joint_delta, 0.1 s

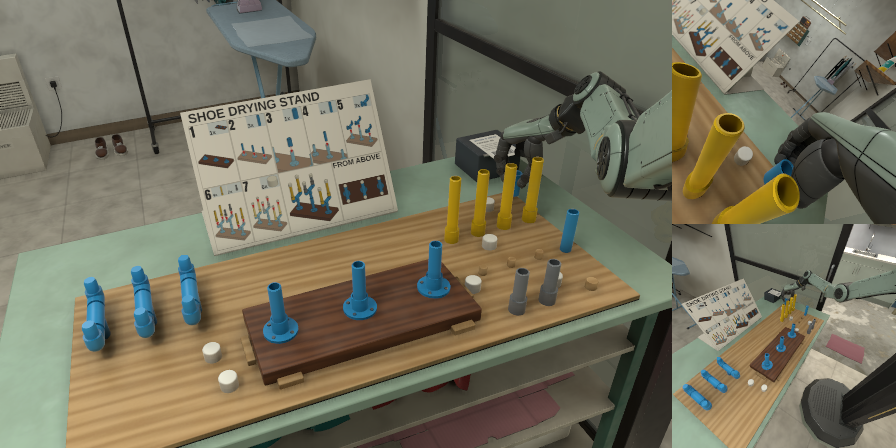R joints 41 45 44 34 -63 -58, 712 -395 75, 8 1 -100, 99 14 9, 18, tips 20 37 148, 30 73 149, 9 75 149, -13 48 75. Torso joints 719. Base. Camera -80 436 695, 75 -37 -55, -47 -88 -6

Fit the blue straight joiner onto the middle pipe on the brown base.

R472500548475474555485t503530490i498486495m499485494r500500497 B500500500
